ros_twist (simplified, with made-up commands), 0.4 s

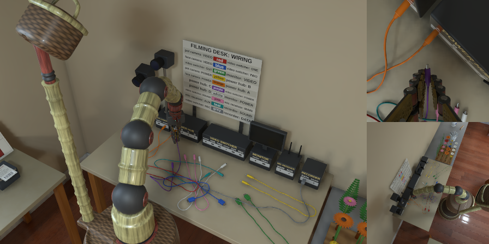R 682 222 922, 0 0 -100, 72 -69 0, 11. Base. Camera -595 -626 2271, 66 41 -63, 52 -85 -1

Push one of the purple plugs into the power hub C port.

twist: {linear: {x: 0.054, y: -0.043, z: -0.002}, angular: {x: -0.02, y: 0.02, z: -1.19}}
gripper: {position: 0.000}
cmd_vel: {linear: {x: 0.000, y: 0.000}, angular: {z: 0.000}}
